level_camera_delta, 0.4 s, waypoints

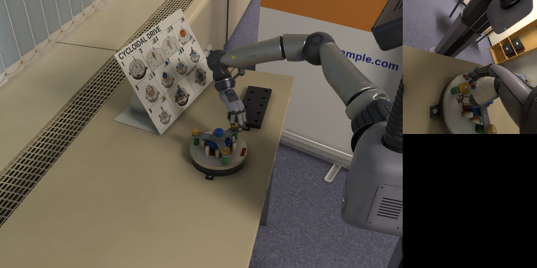R 104 812 1100, -1 100 0, 45 0 -89, 35, tips 12 16 104, 20 63 106, 5 63 105, -8 34 55. Base. Camera 903, 0 61 79, 100 0 0

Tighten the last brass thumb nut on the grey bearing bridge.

R500500500500500500485t500506500i500490500m500492500r500500500 B500500500
